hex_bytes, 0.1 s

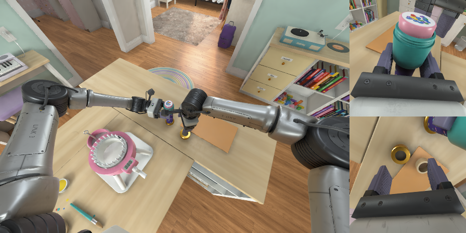R 46 496 269, -13 99 8, -24 -11 97, 72. L -28 510 343, 97 5 -23, -23 0 -97, 51. Camera 620, 0 85 52, 100 0 0

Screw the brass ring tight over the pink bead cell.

7DF7C28B88547C96E93BB80080080080080080093C
